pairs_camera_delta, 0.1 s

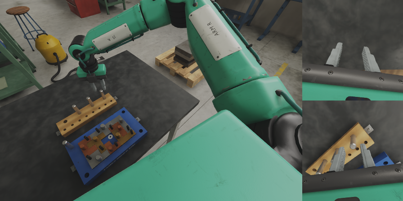R -254 -62 630, -2 61 79, 98 -14 12, 34. L -543 127 434, -1 60 80, 51 69 -52, 45. Base. Camera 572, 0 -61 -79

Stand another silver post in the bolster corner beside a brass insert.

R: position x=+1 y=+3 z=+5 | L: position x=+0 y=+0 z=+0 | base forward=+0 left=+0 turn_left=+0.0
